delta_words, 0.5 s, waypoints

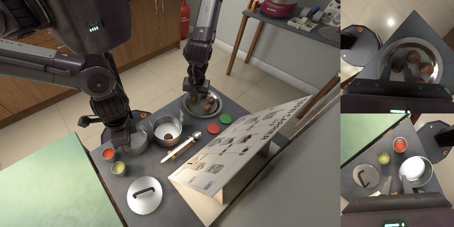R -157 501 268, 0 100 0, -20 0 98, 26. L 105 586 560, 6 98 20, 97 -1 -24, 31. Camera 612, -2 78 62, 100 3 0

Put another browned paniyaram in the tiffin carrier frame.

R right 0 L left 1 up 23 near 1 cw 1 close 4
